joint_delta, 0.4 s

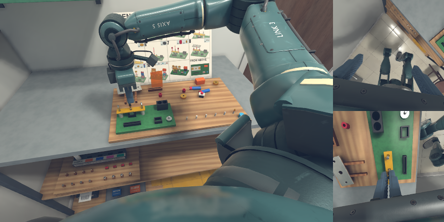R joints 111 45 -112 103 -77 80 -14, 461 -207 108, 0 0 -100, -93 38 0, 6. L joints 147 40 -114 101 133 -98 55, 376 179 340, 0 0 -100, 0 -100 0, 110. Torso joints 333. Base. Head -40 46. Camera 91 -52 442, 53 -45 -72, -65 -76 0

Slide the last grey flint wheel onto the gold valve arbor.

R495502503501496500458495 B500500500
